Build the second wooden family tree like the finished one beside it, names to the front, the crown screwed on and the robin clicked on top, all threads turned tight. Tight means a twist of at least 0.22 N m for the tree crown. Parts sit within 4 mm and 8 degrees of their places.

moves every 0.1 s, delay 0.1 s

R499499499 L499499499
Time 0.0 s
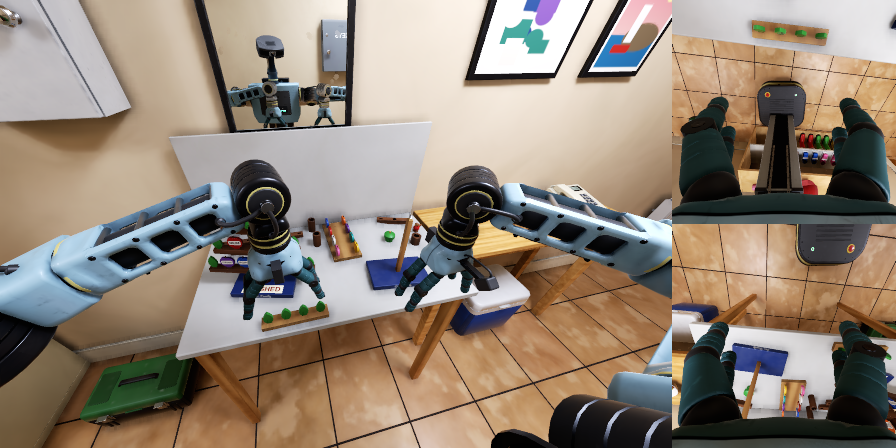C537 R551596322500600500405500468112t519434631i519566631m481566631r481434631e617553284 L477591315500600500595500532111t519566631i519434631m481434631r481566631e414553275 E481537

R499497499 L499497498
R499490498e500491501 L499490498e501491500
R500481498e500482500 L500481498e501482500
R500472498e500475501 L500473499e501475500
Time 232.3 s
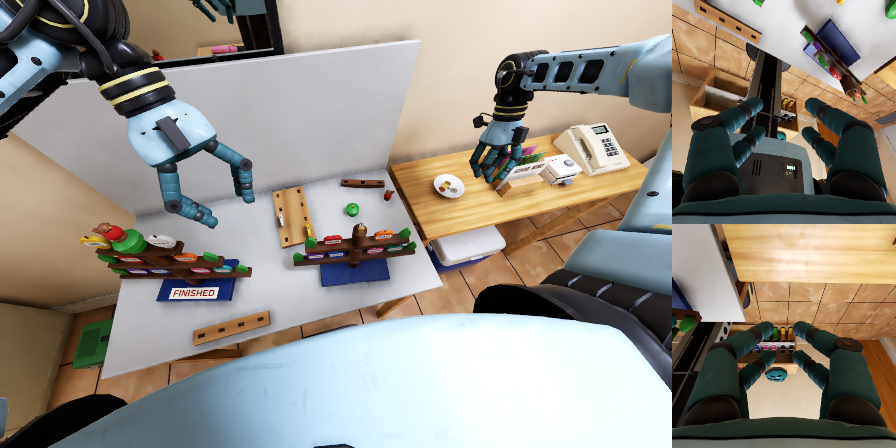C560 R602611351512591460596500528019t519482631i519518631m481518631r481483631e601530303 L461568298529591469573500568043t519529631i519470631m481470631r481529631e392545268 E486560

B500460500
B500472500
B500486500
hold
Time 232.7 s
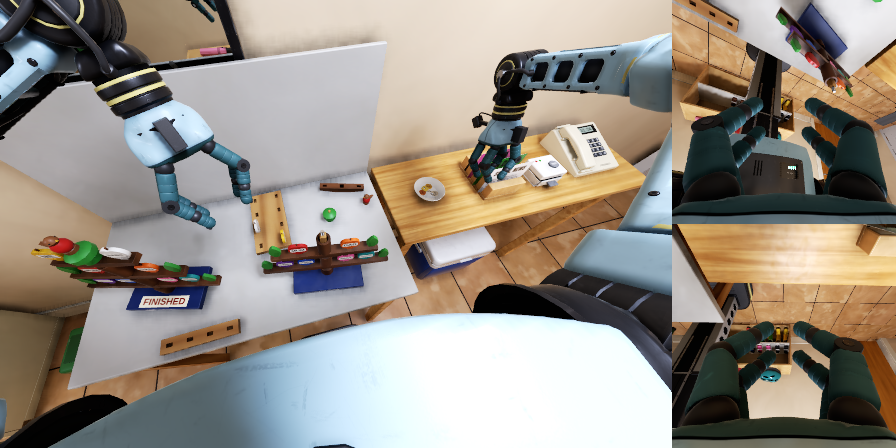C560 R600611351511591460596500528019t519482631i519518631m481518631r481483631e598529302 L460568298528591469573501568043t519529631i519470631m481470631r481529631e388545266 E486560

hold
hold
hold
hold
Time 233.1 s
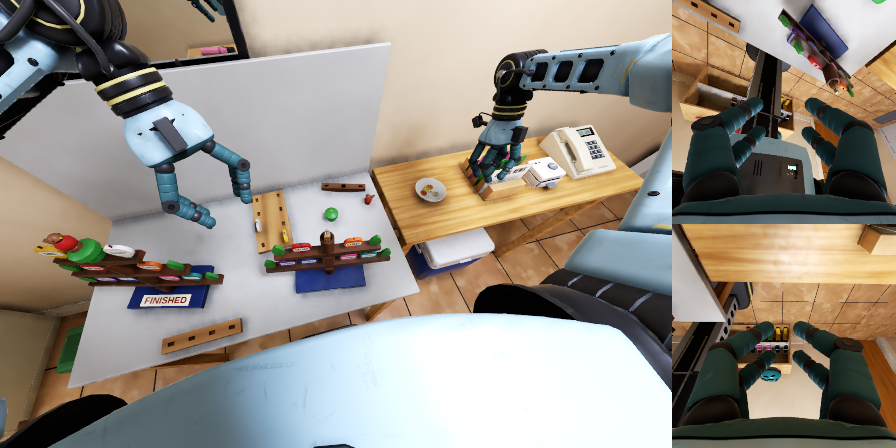C560 R602610351512591460596500528019t519482631i519518631m481518631r481483631e601530303 L461568298529590469573500568043t519529631i519470631m481470631r481529631e392545268 E486560

hold
hold
hold
hold
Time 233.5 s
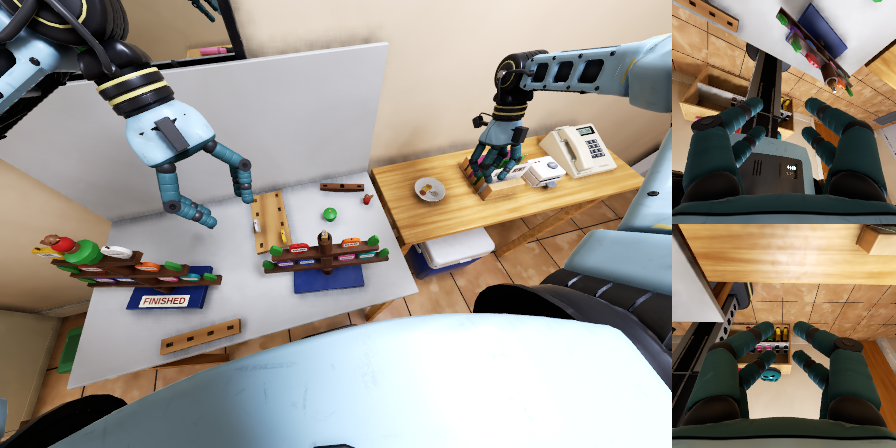C560 R602611351512591460596500528019t519482631i519518631m481518631r481483631e600530303 L461568298529591469573500568043t519529631i519470631m481470631r481529631e391545268 E486560

hold
hold
hold
R501498498501502499500
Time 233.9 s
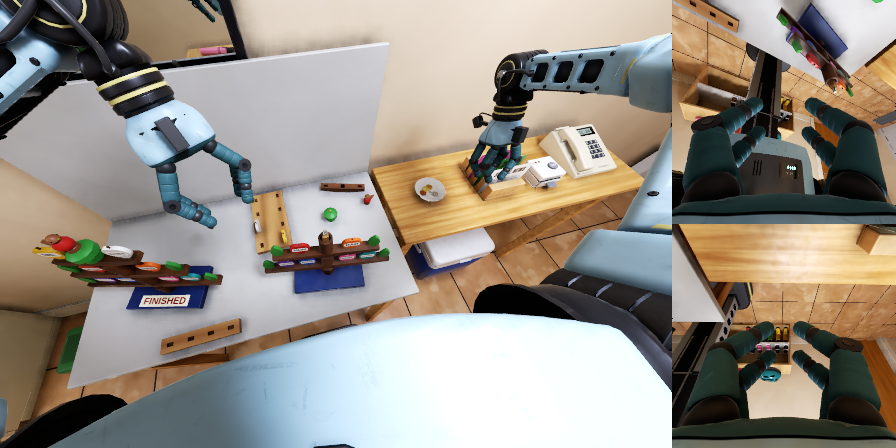C560 R602611351512591460596500528019t519482631i519518631m481518631r481483631e600530303 L461568298529591469573500568043t519529631i519470631m481470631r481529631e391545268 E486560

R505494497502506497500
R511491495503511495500
R517487493505516493500
R521485490506522491500
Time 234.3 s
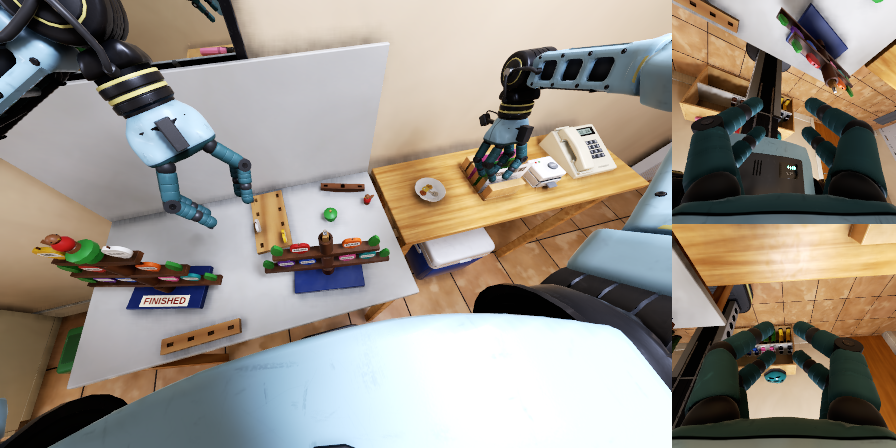C560 R605608350512592462599494516019t519482631i519518631m481518631r481483631e603528300 L461568298529591469573500568043t519529631i519470631m481470631r481529631e391545268 E486560

R525484487508528490500
R526485484508533489500
R525487482509537489500
R522491480509541489500
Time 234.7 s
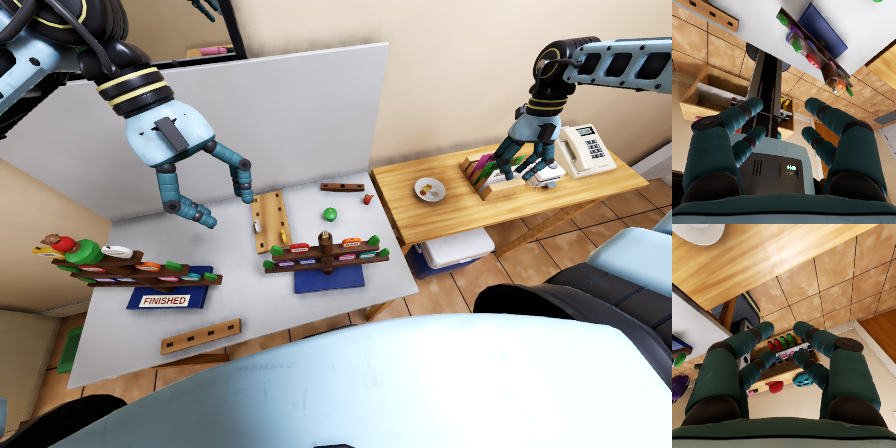C560 R614604346510594466597483482019t519482631i519518631m481518631r481483631e608526293 L461568298529591469573500568043t519529631i519470631m481470631r481529631e391545268 E486560

R516497478509544490500e522505469
R508503479508546492500e522512469
R499509481508547494500e521518471
R488513486507547496500e518523476
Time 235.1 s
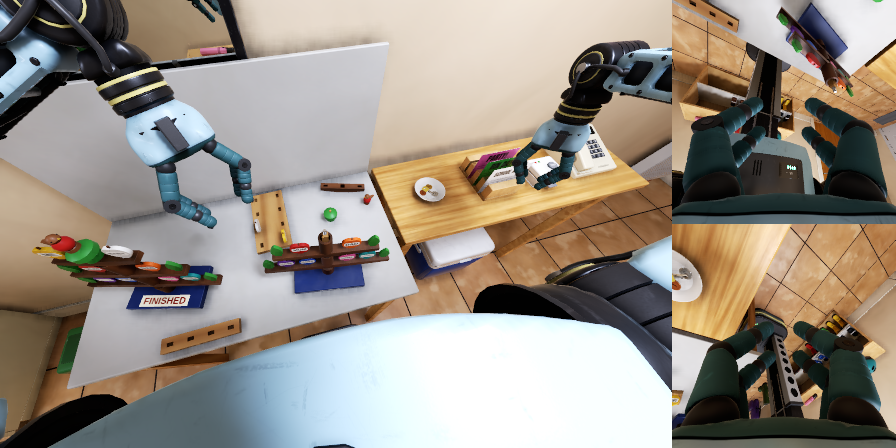C560 R619604339502597475564479426019t519482631i519518631m481518631r481483631e618529279 L461568298529591469573500568043t519529631i519470631m481470631r481529631e391545268 E486560

R475516492506546498500e516531480
R462516498505545499500e512534488
R451513504504542501500e508536495
R443508510504539502500e505537501
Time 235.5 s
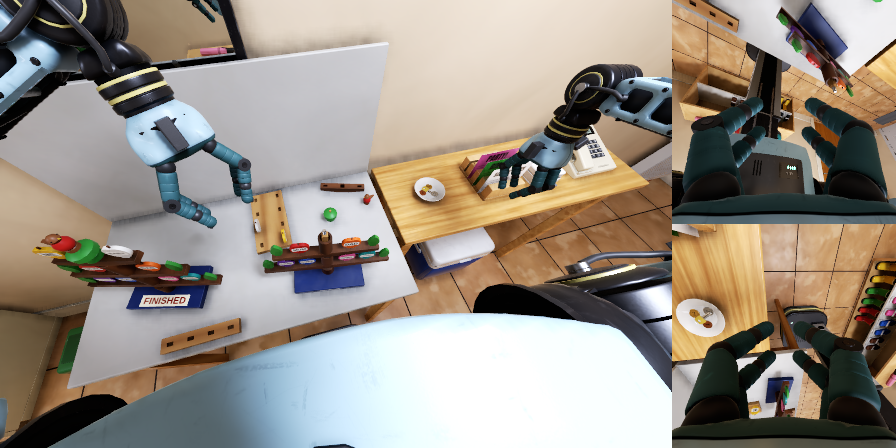C560 R607610338492598483514484402019t519482631i519518631m481518631r481483631e623540273 L461568298529591469573500568043t519529631i519470631m481470631r481529631e391545268 E486560

R436503514505536503500e500535509
R432496517505532503500e497533514
R431489517505529503500
R432483516506526504500e490526522
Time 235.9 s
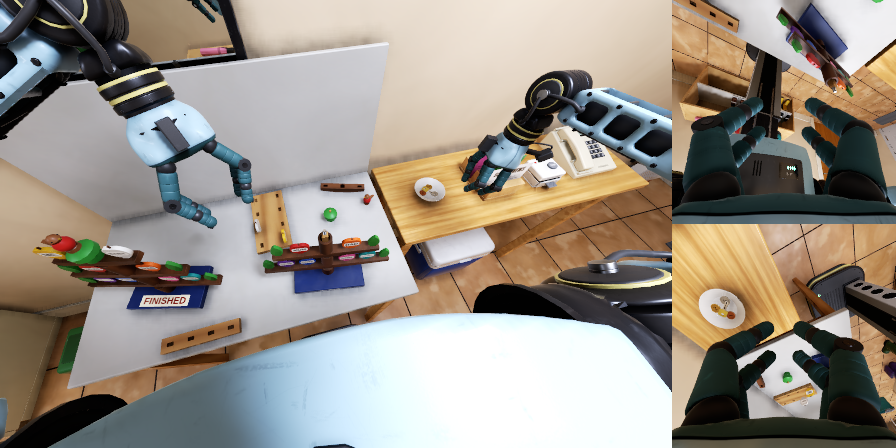C560 R583610344484599494474490404019t519482631i519518631m481518631r481483631e622553277 L461569298529591469573500568043t519529631i519470631m481470631r481529631e391545268 E486560

R435480513506524504500e490514522
R441476511507521503500e489501524
R447475508506518503500e489499522
R455476505506515503500e489498520
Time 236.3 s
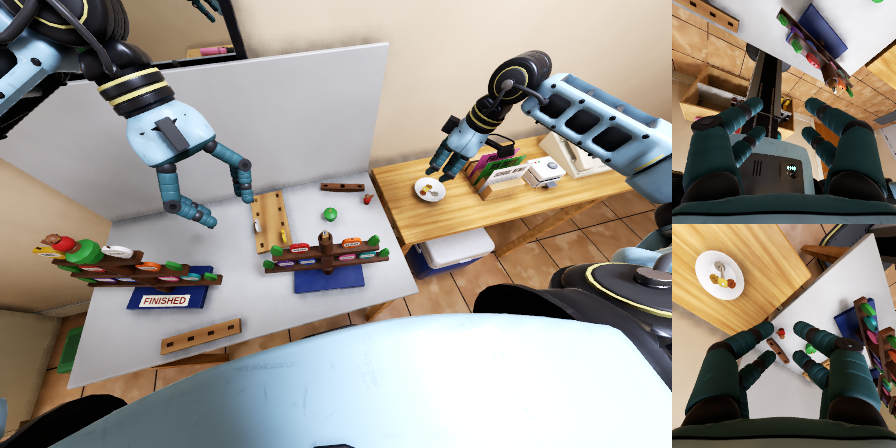C560 R561602350481598507449496414019t519482631i519518631m481518631r481483631e618555285 L461568298529591469573500568043t519529631i519470631m481470631r481529631e391545268 E486560

R463480502505512503500e490497517
R472483501504510502500e492498513
R480487500503507502500e494497510
R488492500502504501500
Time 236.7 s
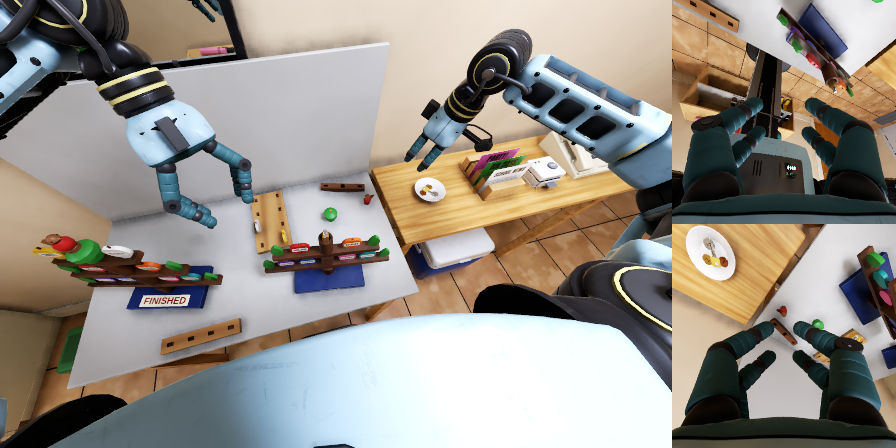C560 R550596351480597514439499421019t519482631i519518631m481518631r481483631e616555289 L461568298529591469573500568043t519529631i519470631m481470631r481529631e391545268 E486560

R494496499
hold
hold
hold
R497504501500503500500t500488500i500512500m500512500r500488500
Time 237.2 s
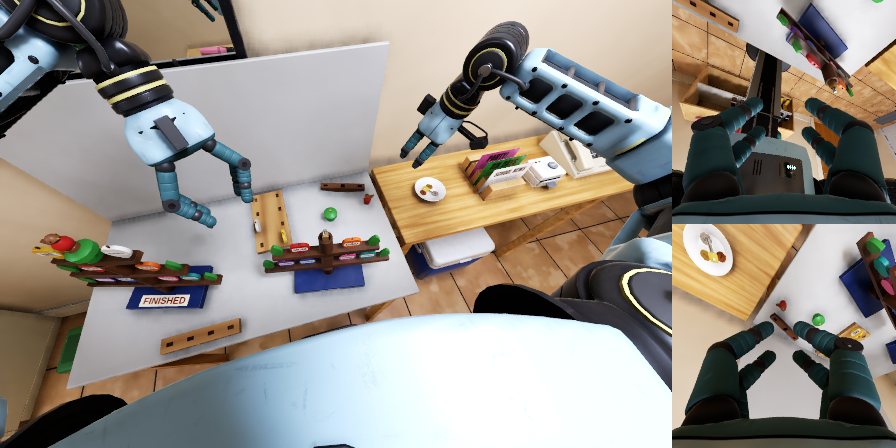C560 R548594351480597516437500423019t519482631i519518631m481518631r481483631e615554291 L461568298529591469573500568043t519529631i519470631m481470631r481529631e391545268 E486560

R492509504500505500500t500476500i500524500m500524500r500476500
R485518508499509499500t500467500i500534500m500534500r500466500
R478525512499513499500t500469500i500535500m500535500r500465500
R471534516498518498500t500478499
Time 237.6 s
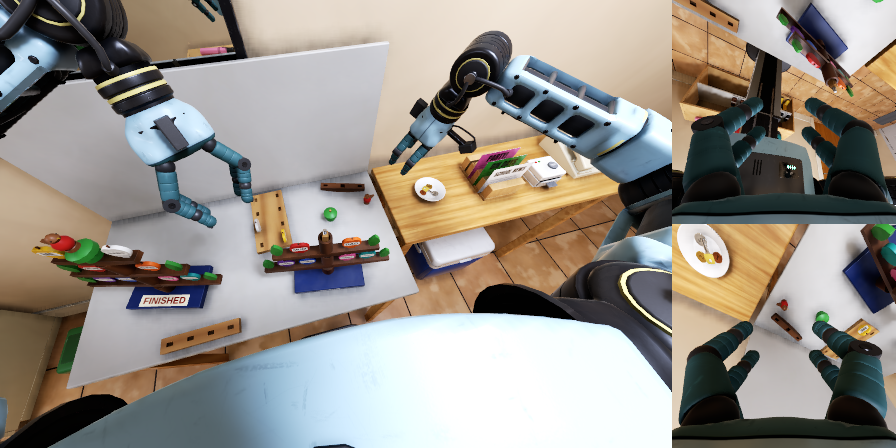C560 R543600354483597517429499429083t519449632i519549632m481549632r481451632e611557296 L461568298529591469573500568043t519529631i519470631m481470631r481529631e391545268 E486560

R467540519498521498500
R464543521498523498500i500505499
R463544522498524498500
R462545522498524498500
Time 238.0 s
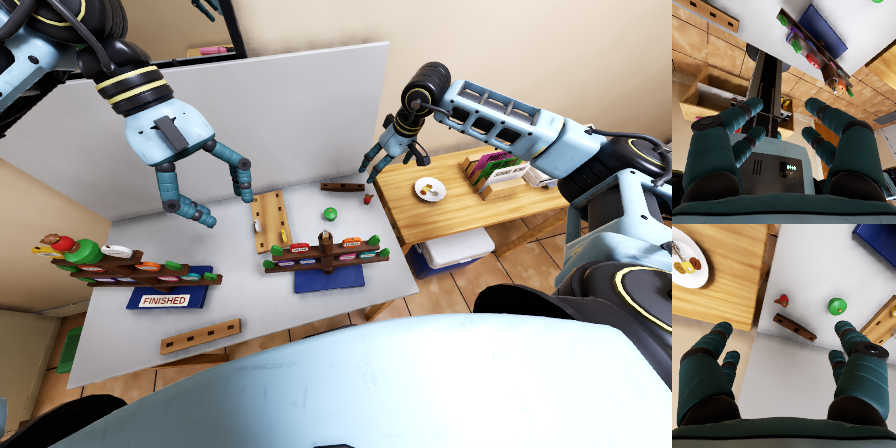C560 R531615362490598517413499451107t519438631i519562631m481562631r481438631e598564306 L461568298529591469573500568043t519529631i519470631m481470631r481529631e391545268 E486560

R463545522498524498500
R463544522498523499500
R463545521498523499500
R466543520498522500500
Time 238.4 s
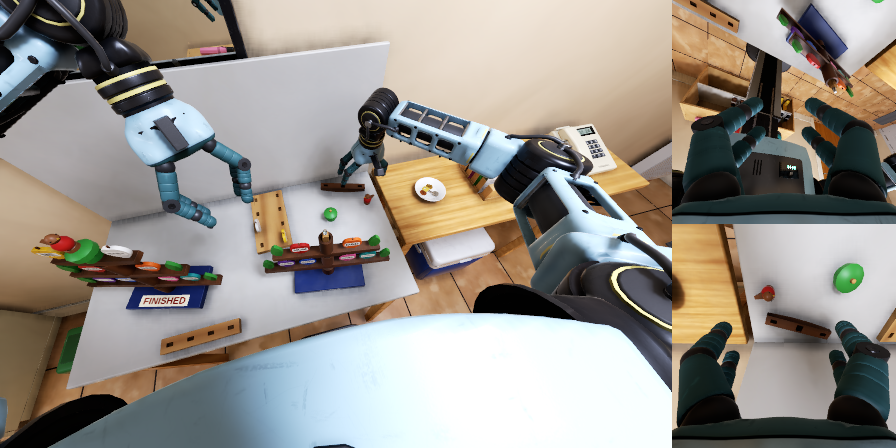C560 R520630369496599515403500475107t519438631i519562631m481562631r481438631e584570312 L461568298529591469573500568043t519529631i519470631m481470631r481529631e391545268 E486560

R470541518498520500500
R477535514499515500500
R483529509500511500500
R490519505
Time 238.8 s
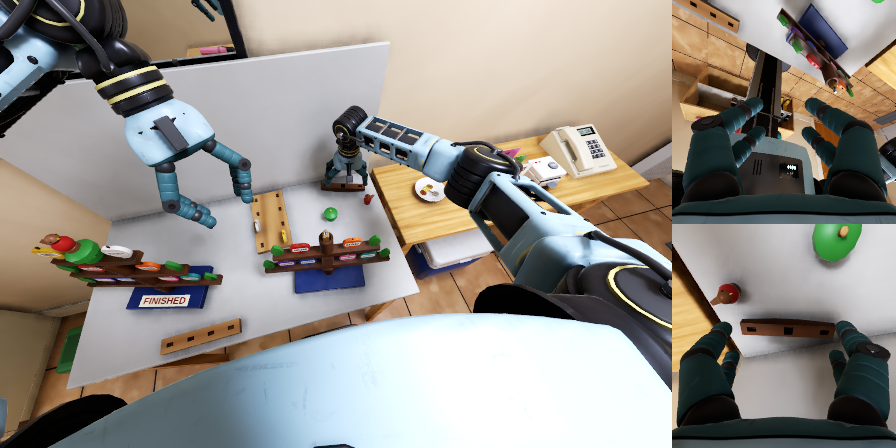C560 R510644376500599512400500498107t519438631i519562631m481562631r481438631e565576315 L461568298529591469573500568043t519529631i519470631m481470631r481529631e392545268 E486560

R496512502501503500500
hold
R501502499
hold
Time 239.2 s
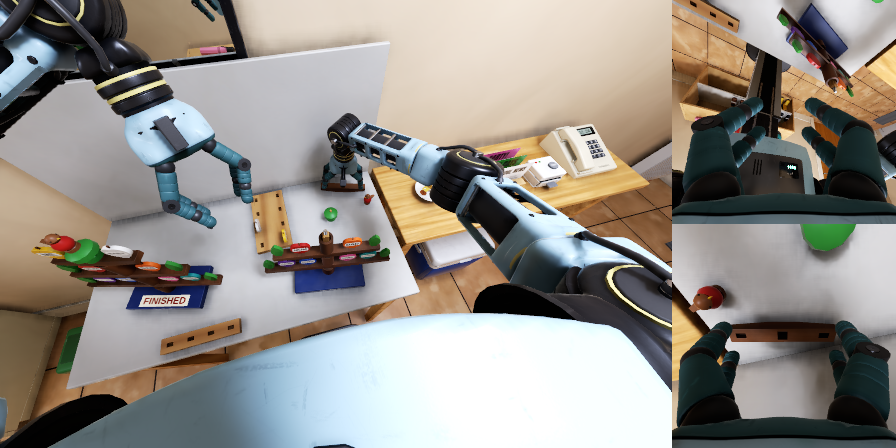C560 R508649377500599512400500502107t519438631i519562631m481562631r481438631e559577315 L461568298529591469573500568043t519529631i519470631m481470631r481529631e391545268 E486560

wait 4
R502499499
hold
hold
hold
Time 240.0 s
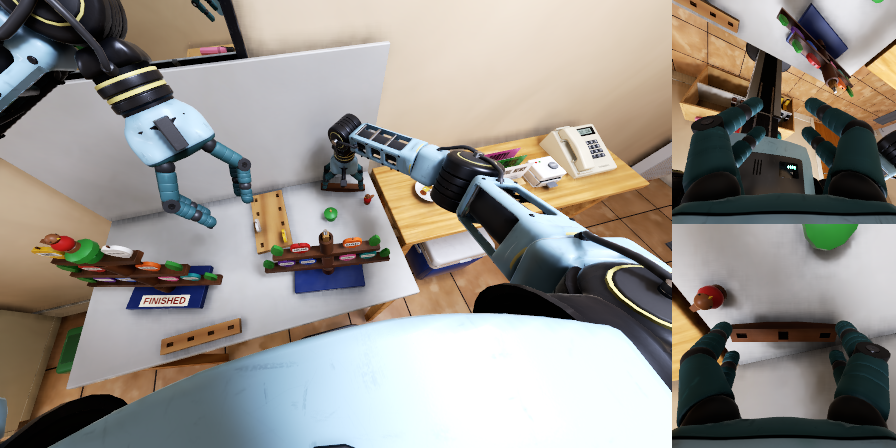C560 R508649377500599513400500502107t519438631i519562631m481562631r481438631e559577315 L461568298529591469573500568043t519529631i519470631m481470631r481529631e391545268 E486560

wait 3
R500501498
R500504498
R501509498500501500500
R501513498
R501515498
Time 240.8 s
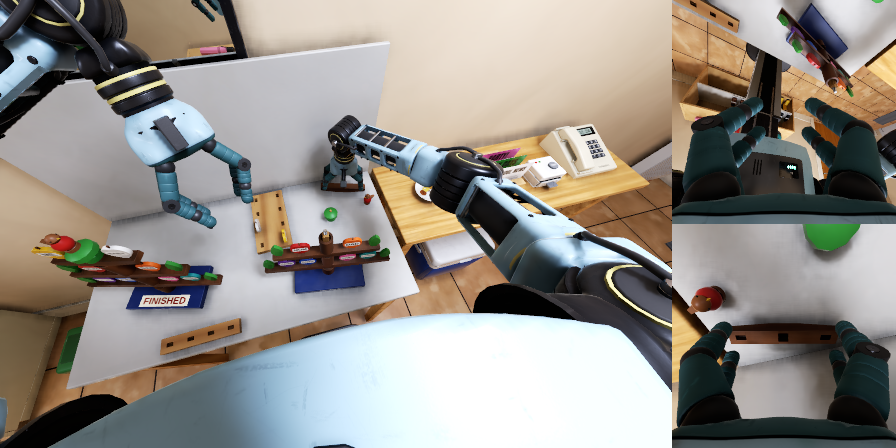C560 R508650377500599512400500502107t519438631i519562631m481562631r481438631e559578315 L461568298529591469573500568043t519529631i519470631m481470631r481529631e391545268 E486560

R500515498
R500512499500500500500
R501510499
R501506499
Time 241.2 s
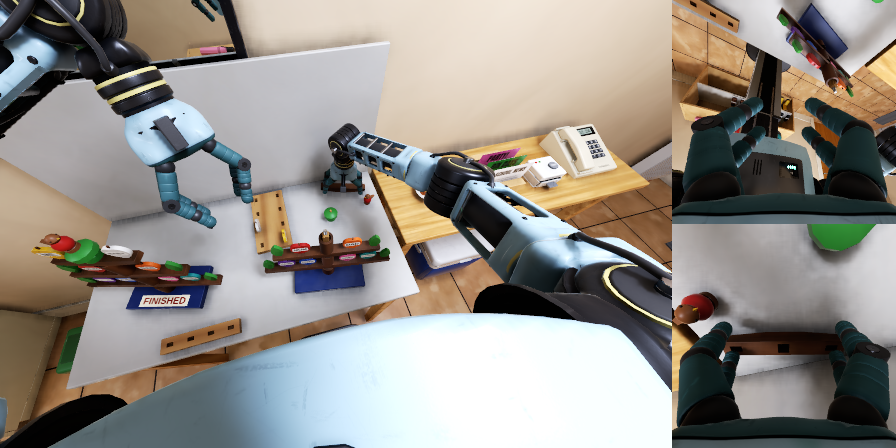C560 R508656377501599512400500503107t519438631i519562631m481562631r481438631e555580313 L461568298529591469573500568043t519529631i519470631m481470631r481529631e391545268 E486560

R501504499
hold
hold
R499501498500502500500
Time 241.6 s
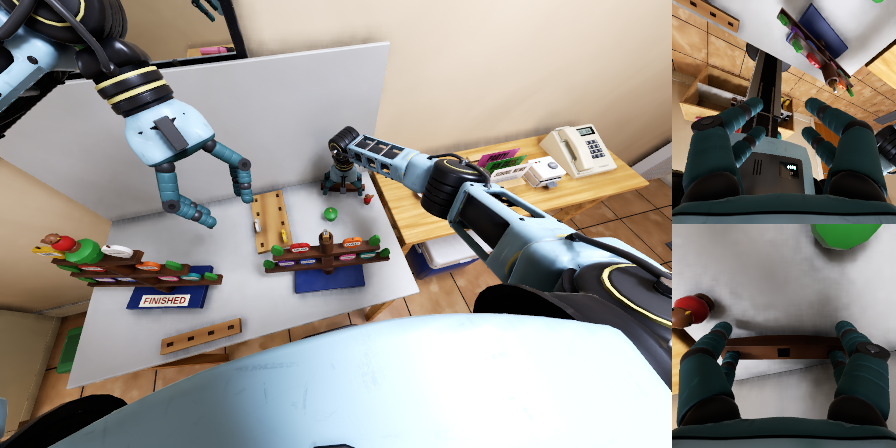C560 R508658377500599512400500503107t519438631i519562631m481563631r481438631e555580314 L461568298529591469573500568043t519529631i519470631m481470631r481529631e391545268 E486560

R497501498500504500500m500499500
R495501497499507500500
R492501497499509500500
R490501496500511500500m500499501
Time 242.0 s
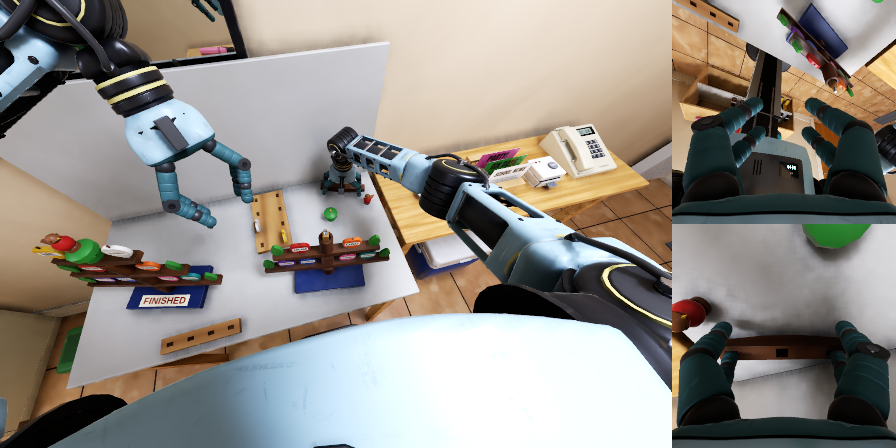C560 R507658377501599512400500507107t519438631i519562631m481563631r481436631e554580313 L461568298529591469573500568043t519529631i519470631m481470631r481529631e391545268 E486560

R490501497500511500500r500503501
R491501497500509500500m500499501r500504501
R494501497500507500500r500505502
R496501497r500506502
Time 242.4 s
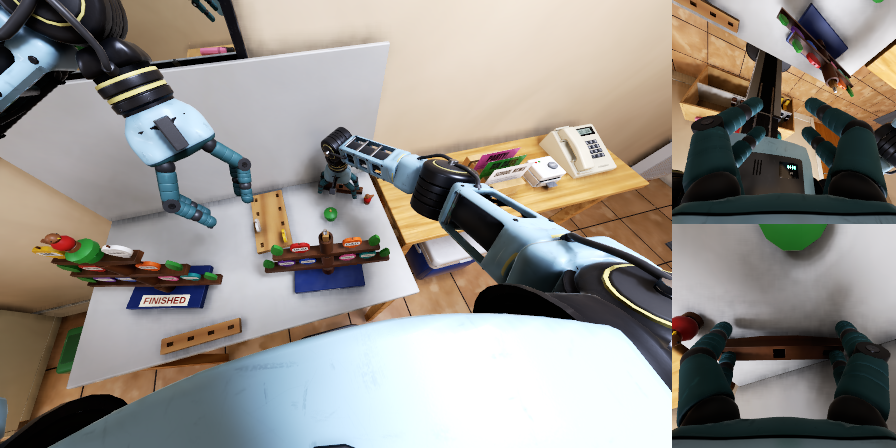C560 R504658376502599512402500520107t519438631i519562631m481562631r481434630e549580313 L461568298529591469573500568043t519529631i519470631m481470631r481529631e391545268 E486560

R498500498r500507502
R499497498r500508502
R500492498499500500500r500508502
R501484499r500507502
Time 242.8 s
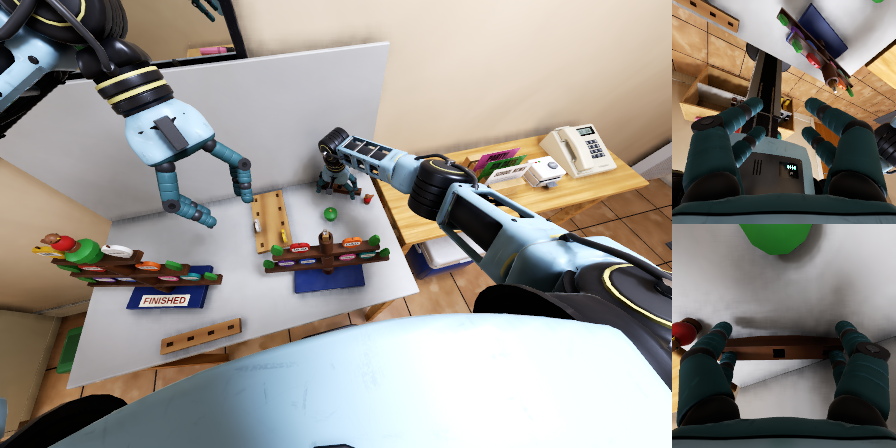C560 R503657376503599512403500523107t519438631i519562631m481562631r481438631e549580313 L461568298529591469573500568043t519529631i519470631m481470631r481529631e391545268 E486560

R501478499r500502501
R501478498m500501500r500497500
R501484498r500496499
R501491498
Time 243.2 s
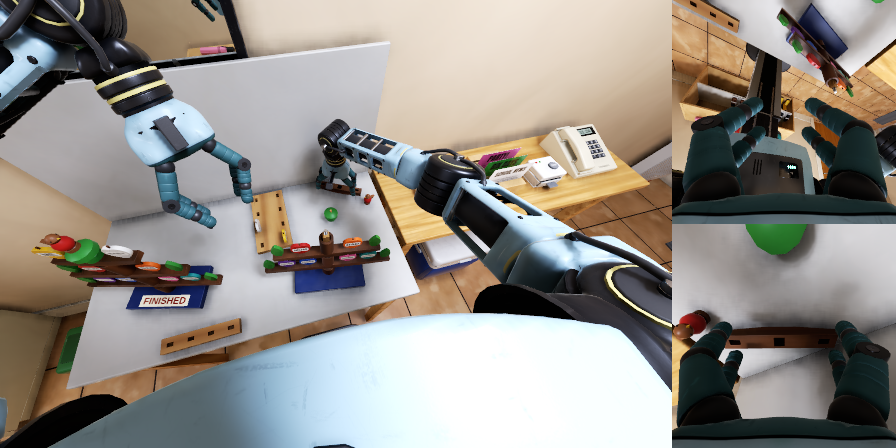C560 R503651376502599512403500523107t519438631i519562631m481562632r481440632e553578314 L461568298529591469573500568043t519529631i519470631m481470631r481529631e391545268 E486560

R501496499
hold
hold
hold
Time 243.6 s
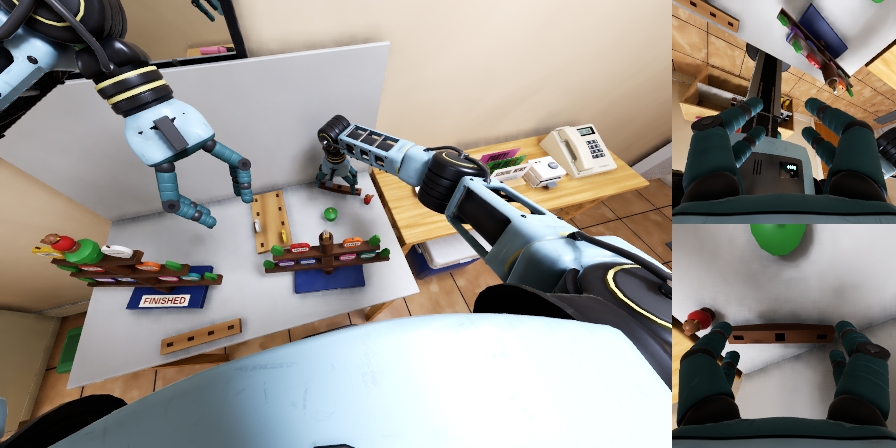C560 R503649376503599512403500523107t519438631i519562631m481563632r481438631e553577314 L461568298529591469573500568043t519529631i519470631m481470631r481529631e391545268 E486560

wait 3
R502499499500496500500t500512500i500489500m500489500r500512500
R504499499501490500500
R507498499501481500500t500511500i500489500m500490500r500511500
R510498499501472500500t500511500i500490500m500491499r500511500
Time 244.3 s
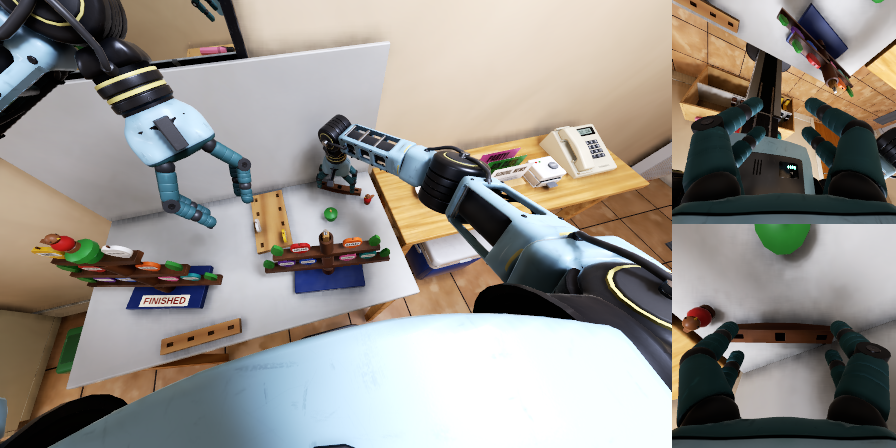C560 R504649376502599512401500516088t519449631i519553632m481553632r481448631e555577315 L461568298529591469573500568043t519529631i519470631m481470631r481529631e392545268 E486560

R514498500501463500500t500512500i500489500m500490499r500511500
R516498500502457500500t500511500i500489500m500490500r500511500
R517498501502454501500t500511500i500489500m500489500r500511500
R517498501501453501500t500511500i500489500m500488500r500511500
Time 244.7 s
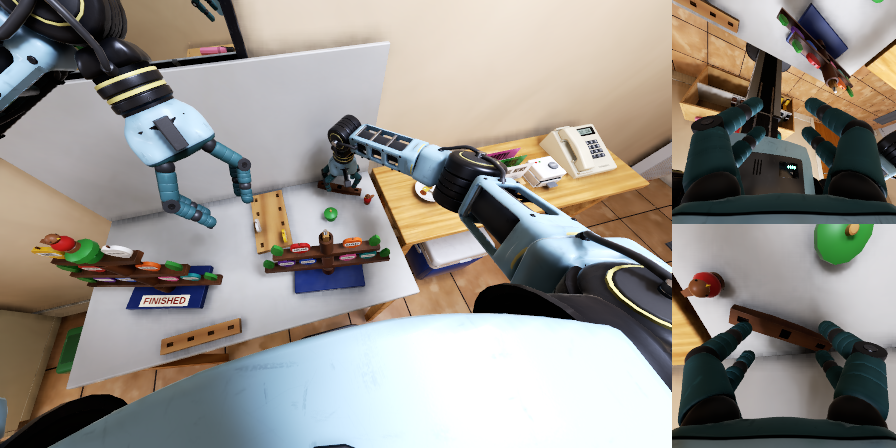C560 R507649376497599513403500476066t519461631i519542632m481544631r481459631e561577315 L461568298529591469573500568043t519529631i519470631m481470631r481529631e391545268 E486560

R517498501501452501500t500505500i500489500m500489500r500510500
R516499501501453501500t500505500i500495500m500494500r500505500
R515500501502455501500i500495500m500495500r500504500
R514502501501459501500t500503499i500495499m500496499r500504499
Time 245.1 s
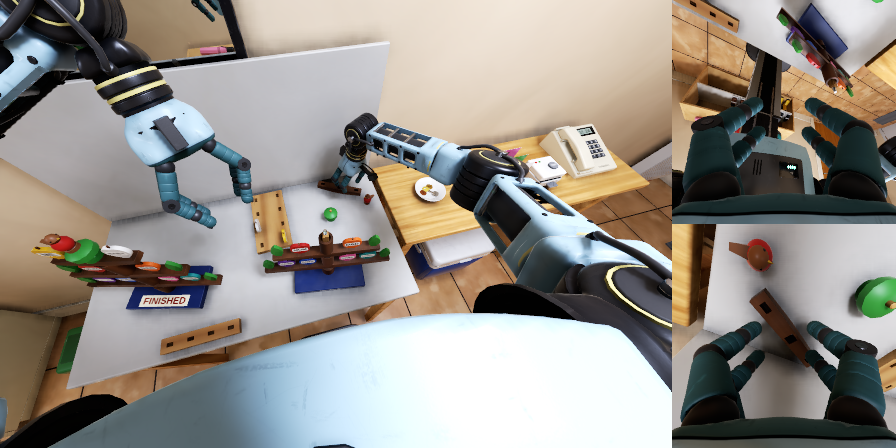C560 R514648377487599509438500421044t519470631i519531632m481532631r481470632e569576314 L461568298529591469573500568043t519529631i519470631m481470631r481529631e391545268 E486560

R511505500501467501500t500508498i500487497m500488497r500513497
R508507500501476501500t499500500i500499500m500498500r500501500
R505507499501486500500t500498500i500502500
R503506499t500496501r500495501
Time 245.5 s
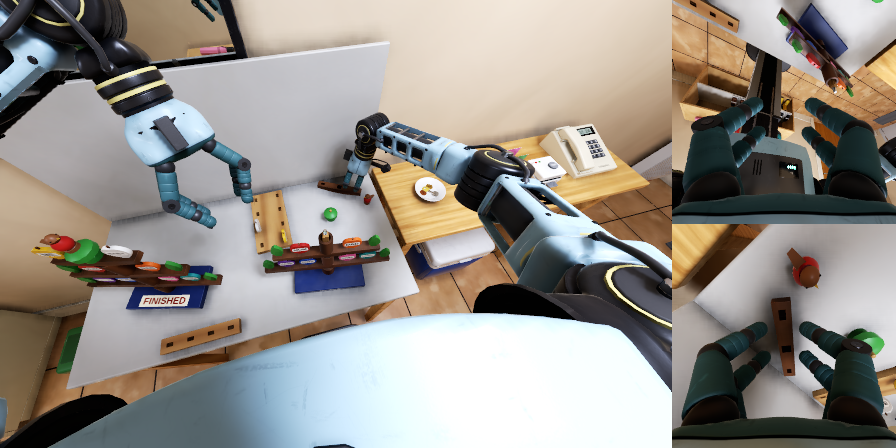C560 R517650377483598505473500404033t518475631i519524631m481526630r481476630e570577314 L461568298529591469573500568043t519529631i519470631m481470631r481529631e391545268 E486560

R501504499500498500500
hold
hold
hold
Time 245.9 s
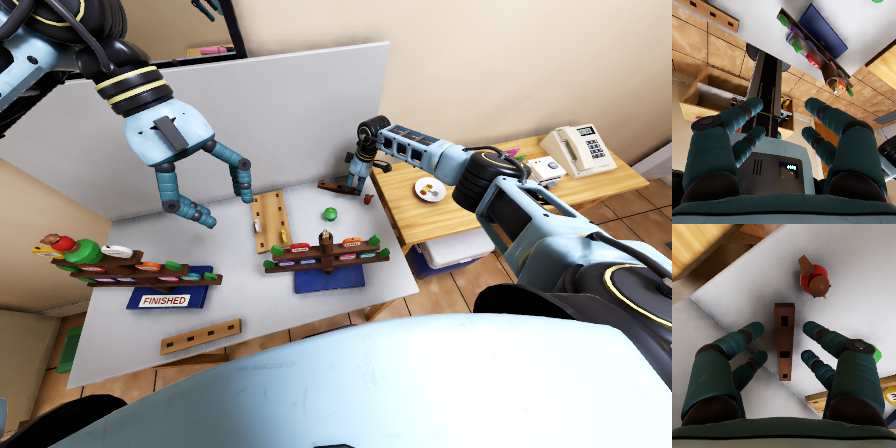C560 R518652377483598504477500403040t518472631i519528631m481528631r481472631e569577314 L461568298529591469573500568043t519529631i519470631m481470631r481529631e391545268 E486560

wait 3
R501501498
R501504498
R501509498
R500513499
R500516499
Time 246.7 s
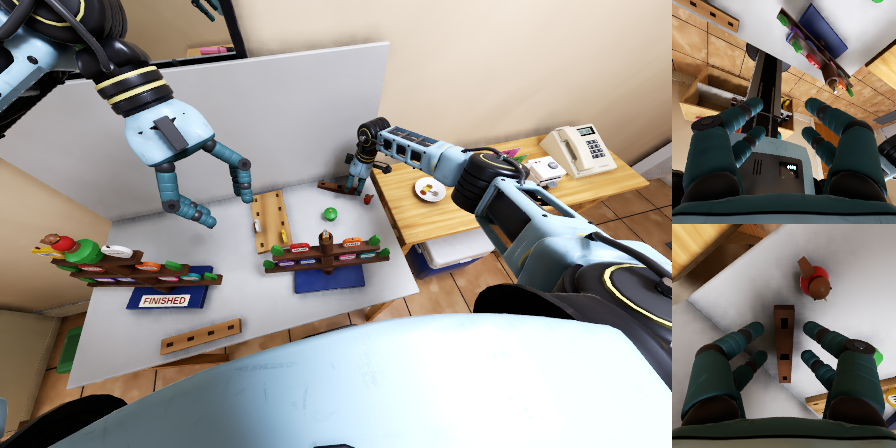C560 R518654377483598504476500403040t518472631i519528631m481528631r481472631e568578314 L461568298529591469573500568043t519529631i519470631m481470631r481529631e391545268 E486560

R501516498
R501513498
R500508498
R500504499
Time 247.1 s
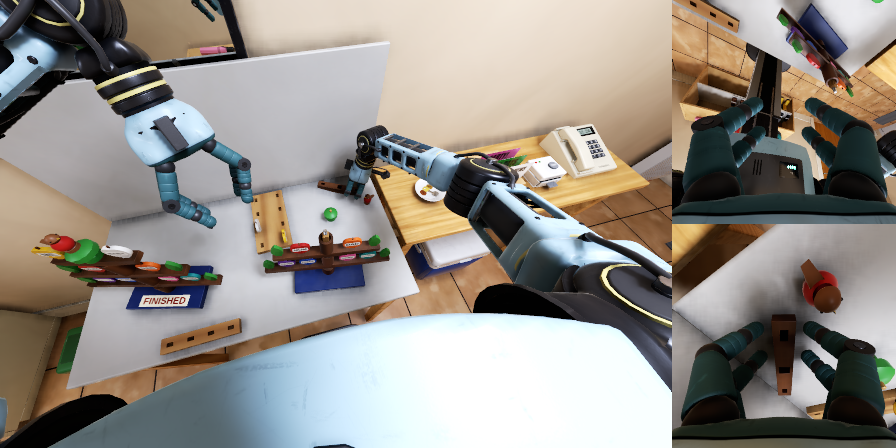C560 R518660377483598504477500403040t518472631i519528631m481528631r481472631e565580313 L461568298529591469573500568043t519529631i519470631m481470631r481529631e391545268 E486560

hold
hold
Rt500506500i500494500m500494500r500506500
Rt500505500i500496500m500496500r500504500
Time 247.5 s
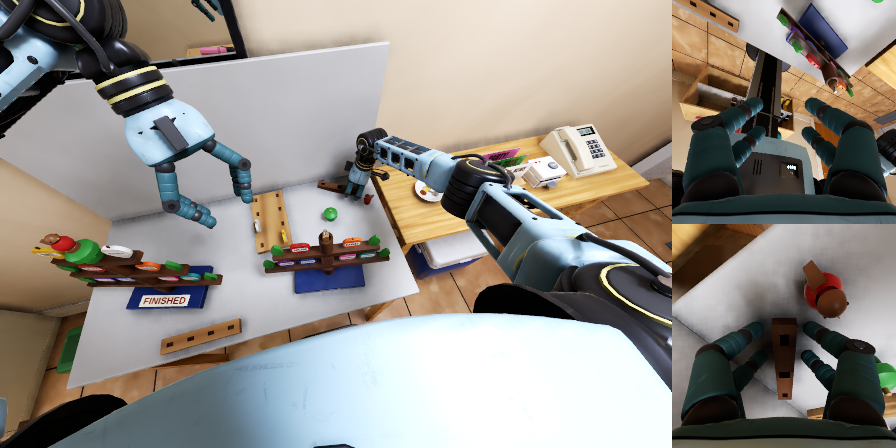C560 R518661377483598504477500403040t518472631i519528631m481528631r481472631e565580313 L461568298529591469573500568043t519529631i519470631m481470631r481529631e391545268 E486560

Rt500508498i500488497m500487497r500512497
Rt500504500i500496500m500495500r500504500
Rt500504500i500497500m500496500r500504500
Rt500503501i500498501m500502501r500498501
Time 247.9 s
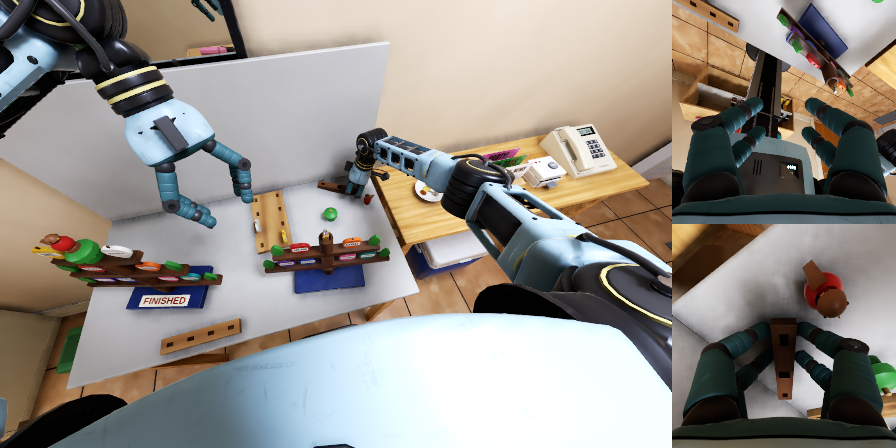C560 R518661377483598504477500403024t518479630i519519630m481519630r481480630e565580313 L461568298529591469573500568043t519529631i519470631m481470631r481529631e391545268 E486560

Rt500504500i500497501
Rt500499500i500500501
Rt500510497i500486495m500484495r500516495
Rt500519491i500471486m500470486r500530486
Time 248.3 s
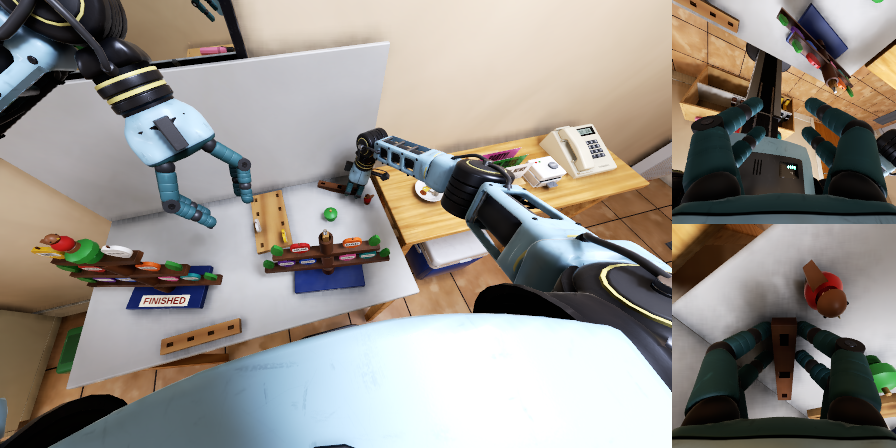C560 R518661377483598504477500403022t518481631i519519631m481521631r481479631e565580313 L461568298529591469573500568043t519529631i519470631m481470631r481529631e391545268 E486560

R501498498t500525487i500464478m500464479r500536479
R501495498t500522489i500467481m500467482r500532482
R501492498t500520491i500468482m500468483r500530484
R500486499t500519491i500469483m500469483r500529484
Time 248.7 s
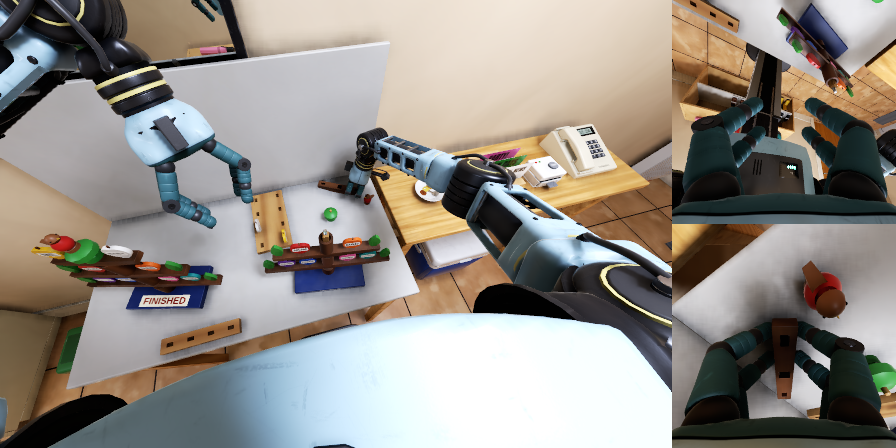C560 R518660377483598504477500403017t518484630i519518631m481517630r481484630e566580313 L461568298529591469573500568043t519529631i519470631m481470631r481529631e391545268 E486560

R500482499r500529485
R500482499
R500486498
hold
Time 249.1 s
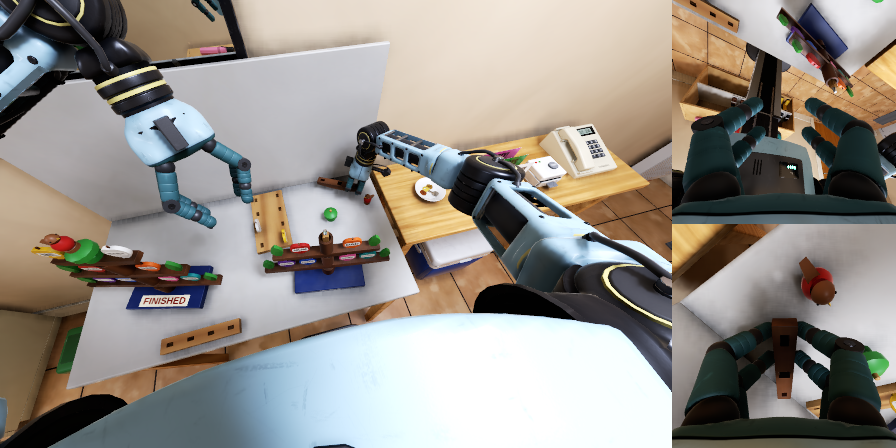C560 R518655377483598504476500403017t518484630i519517631m481517630r481484630e569578314 L461568298529591469573500568043t519529631i519470631m481470631r481529631e391545268 E486560

R500496499
hold
hold
hold
R498494495
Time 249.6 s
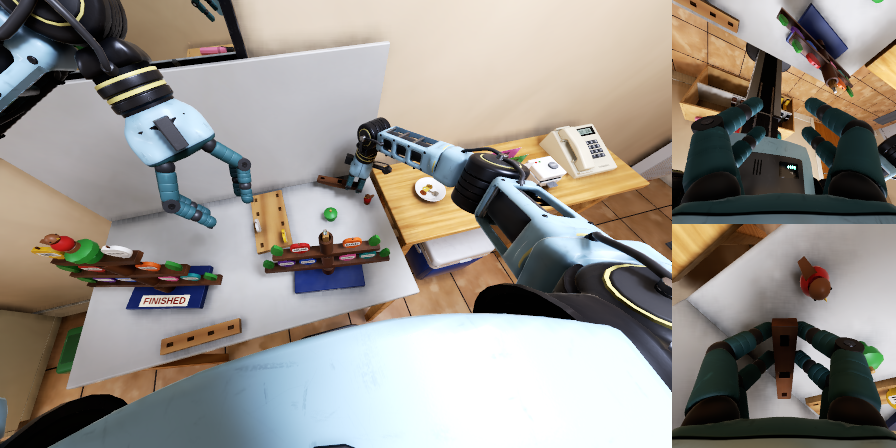C560 R518653377483598504477500403017t518484630i519517631m481517630r481484630e569578314 L461568298529591469573500568043t519529631i519470631m481470631r481529631e391545268 E486560

R496487490
R492477483500499501500
R488468476
R485459469500497501500
